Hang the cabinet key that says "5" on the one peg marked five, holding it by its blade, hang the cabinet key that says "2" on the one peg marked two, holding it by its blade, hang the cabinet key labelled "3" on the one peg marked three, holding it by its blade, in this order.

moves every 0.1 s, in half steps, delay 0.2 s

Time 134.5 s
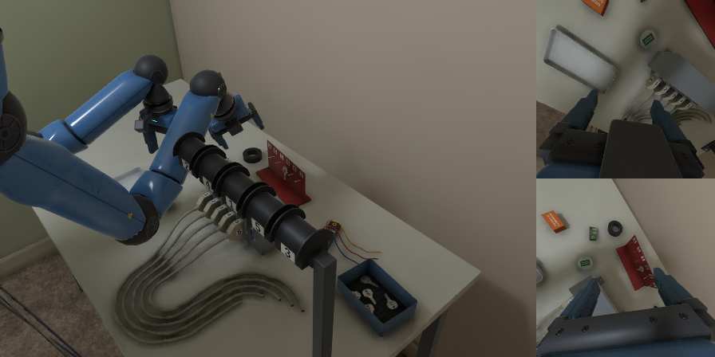C537 R480657511523585548590463523094e432642419 L433664502500600500588500453094e368630462

hold
R503496504504500497500 L498500520503498495500
R508488511507500495500 L498504549510494485500
R512482520511498492500 L496504582517488477500
R517476527516498488500 L488502610521484470500
R519474528517498486500 L480494624524484468500
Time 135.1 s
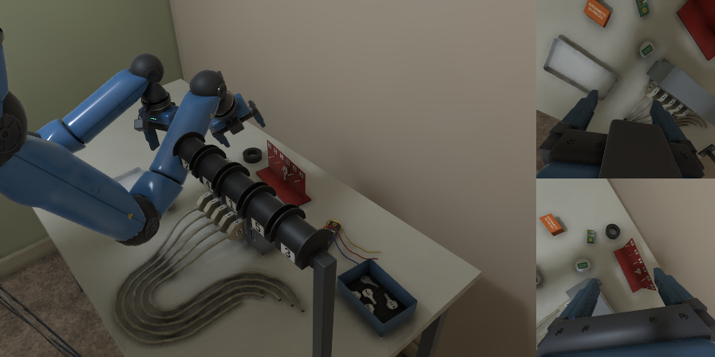C537 R481656512525582551589459522094e432642419 L433665509507600505590496456094e366631463

R517472527517498486500 L473488624529484468500
R516470525517498486500 L465480622532484470500
R517468523517498486500 L456474622532482470500
R518466521518498485500 L446466619533482473500
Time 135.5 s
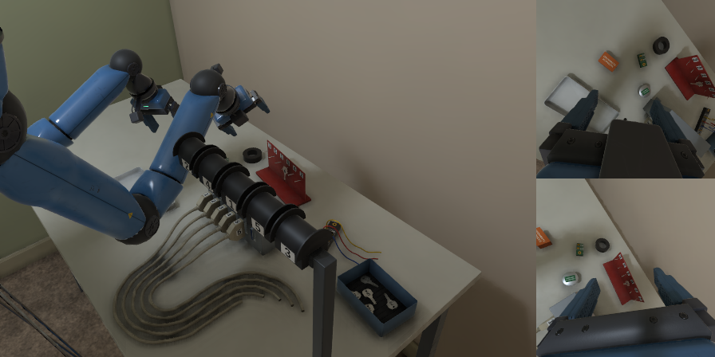C537 R485650519531572561584449518094e432642419 L428663536528592526592482465094e357634468

R515466522518498485500 L438462614536482476500
R513468518516500488500 L439462599532484479500
R510474515512500491500 L446466578527488483500
R507482508508500493500 L462476548519492490500
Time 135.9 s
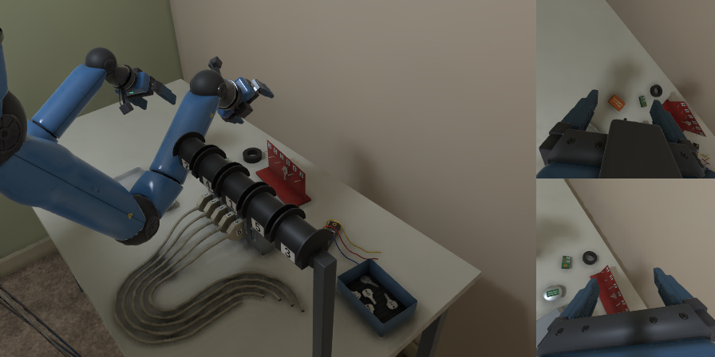C537 R489643524538560570577438512094e432642419 L416656561539576552592472472094e348638471

L483488518509496496500
hold
hold
R500500500
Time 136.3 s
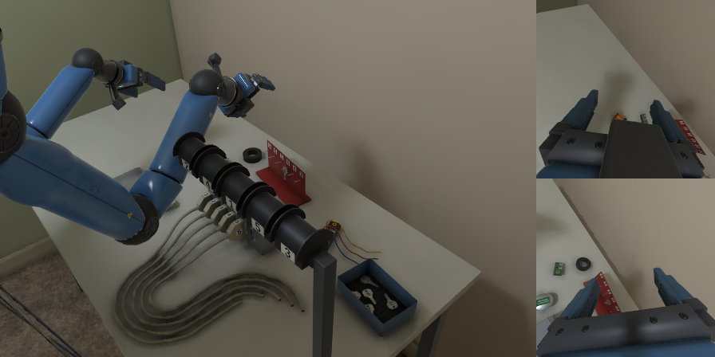C537 R490640525540555573575434509094e432642419 L409652570541567562591469473094e343639471

R499504502 L500504500
R500514500e500514500 L500514500e500514500
R498528499e500530500 L500528500e500530500
R500540500e500540500 L500540500e500540500
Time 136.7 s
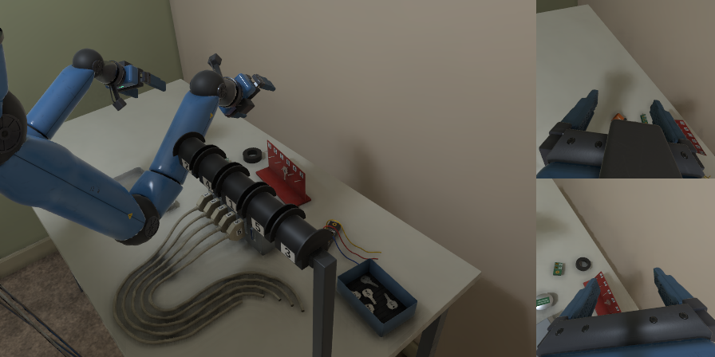C537 R490640525540555573575434508094e432642419 L409653570541567562591469473094e343639471

R500548500e499542497 L500548500e498542499
R500548500e497542496 L500548500e499542497
R500542500e499540497 L500542500e498540499
R500538500e500540500 L498538499e500540500
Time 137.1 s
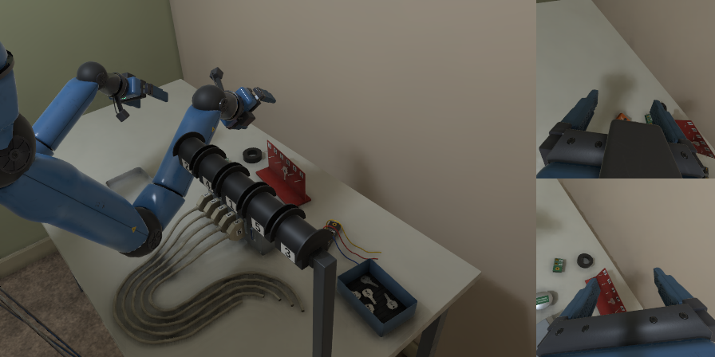C537 R490650525540555573575434509094e432650419 L409663570541567562591469473094e343647471

R499538497e500540500 L498536499e500540500
R500536500e500540500 L500536500e500540500
R500538500e500540500 L500538500e500540500
R500540500e500540500 L500540500e500540500
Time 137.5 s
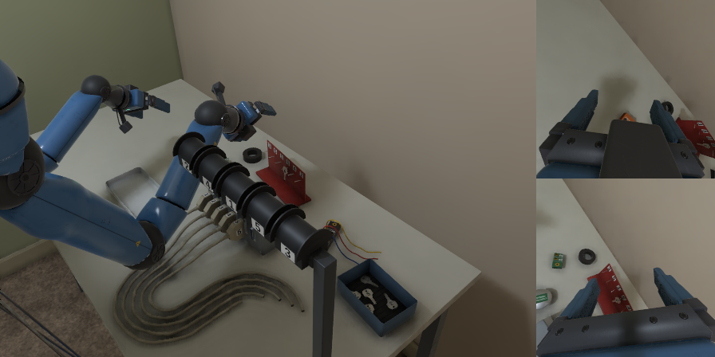C537 R490659525540555573575434509094e432659419 L409671570541567562591469473094e343656471

R500538500e500540500 L500538500e500540500
R500538500e500540500 L500538500e500540500
R498534499e500540500 L500534500e500540500
R498526499e503538504 L500526500e501538503
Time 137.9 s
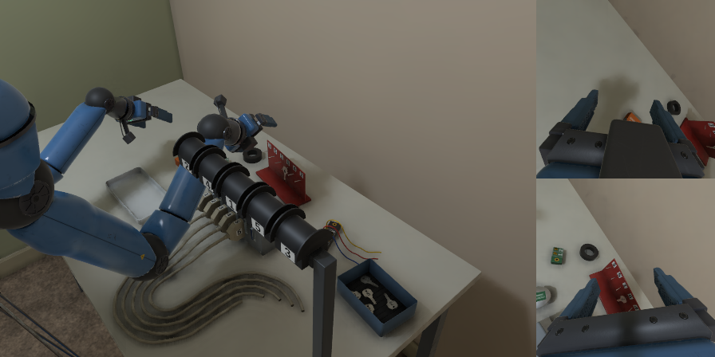C537 R490668525540555573575434509094e432668419 L409680570541567562591469473094e343665471

R500512500 L500512500
hold
hold
R499502497 L499502497
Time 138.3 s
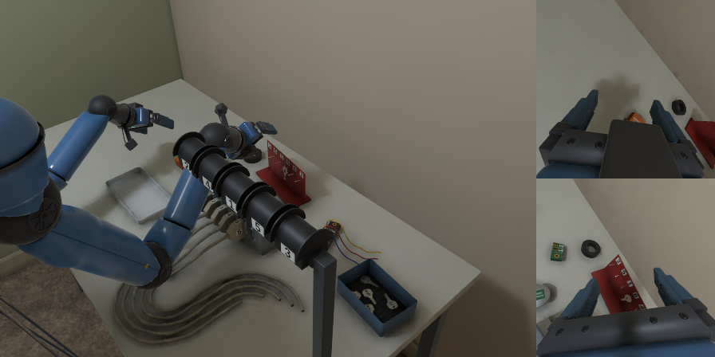C537 R490672525540555573575434509094e432675419 L409685570541567562591469473094e343672471

hold
hold
R511502481500502504500
R525504454496506511500
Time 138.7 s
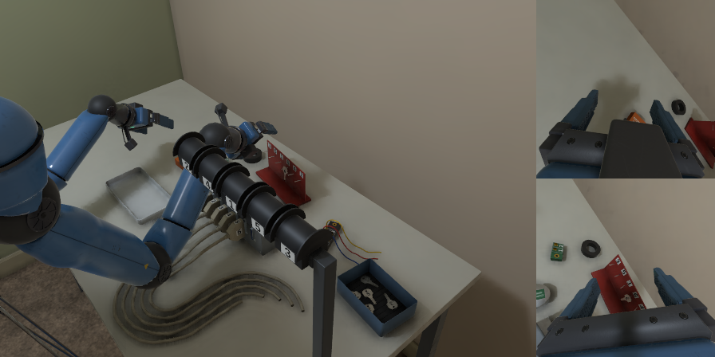C537 R490673525540555573575434509094e432675419 L409685570541567562591469473094e343672471

R542506427495512518500
R554510409497516521500
R561512401499518522500
R562512399500518521500
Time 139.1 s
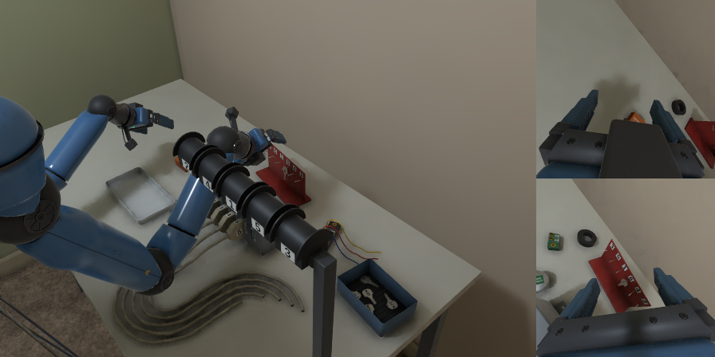C537 R497674513539561569582442505094e434676416 L409685570541567562591469473094e343672471

R561512401501520519500
R561512401504522518500
R561512401505522516500
R561514401504522518500
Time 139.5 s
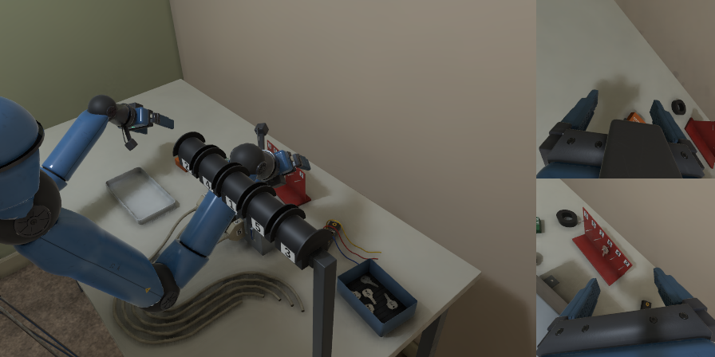C537 R512677488539566564590458489094e439679405 L409685570541567562591469473094e343672471

R559516400504522518500
R557518399504522518500
R557518399500522521500
R557518399497520521500
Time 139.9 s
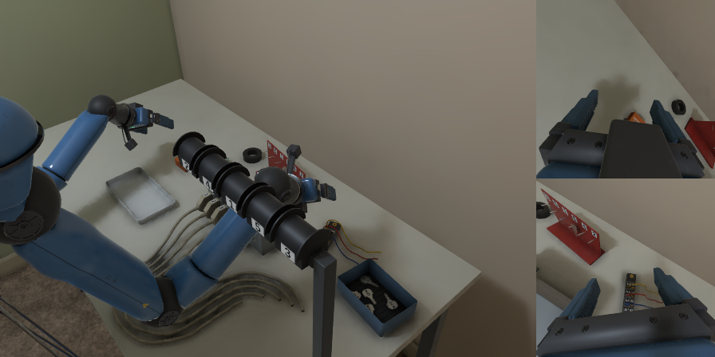C537 R524680469540569560592469475094e441679399 L409685570541567562591469473094e343672471

R554520397495520522500
R552522396491520525500
R551524394487520527500
R549524394485520528500
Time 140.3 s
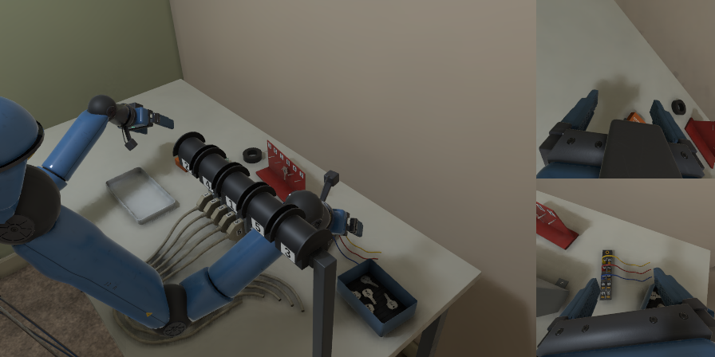C537 R536684446536577553591484461094e448678393 L409685570541567562591469473094e343672471

R540522406481518526500
R531518423481514522500
R521512445484510516500
R511506467490506510500
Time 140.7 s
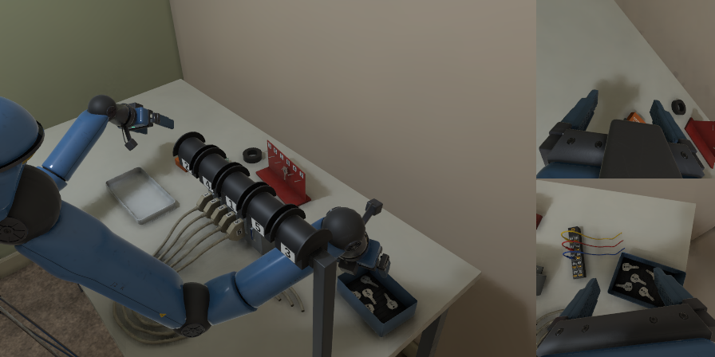C537 R547690423524590537586498449094e461671389 L409685570541567562591469473094e343672471

R504502484495504504500
R501500494497502501500
R501500498
hold
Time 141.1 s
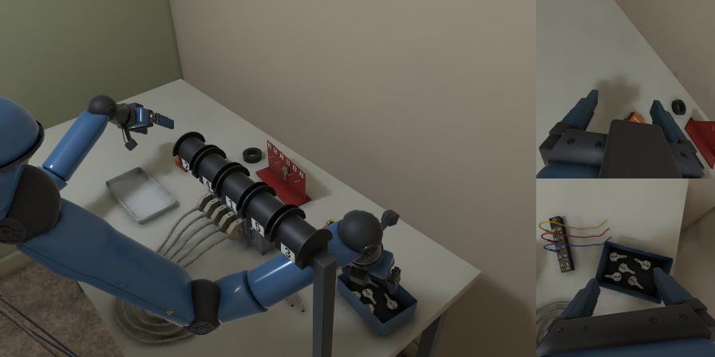C537 R549691418520592532584500446094e464669388 L409685570541567562591469473094e343672471

hold
R509496505487490491460
R518494510472476480460
R520492509453466481460
R519490503439462491500
